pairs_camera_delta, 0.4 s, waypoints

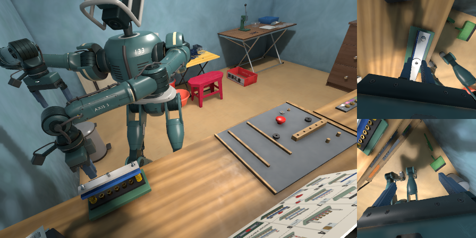R -482 -62 703, 13 79 60, -99 6 13, 110. L -280 169 569, 14 79 60, -45 -48 75, 23. Base. Camera 623, -13 -79 -60

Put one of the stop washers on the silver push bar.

R: position x=+0 y=+0 z=+0 | L: position x=+1 y=+0 z=+0 rotation rx=-0.1 ry=+0.0 rz=+0.0 grip=-9 | base forward=+3 left=-5 turn_left=+0.0
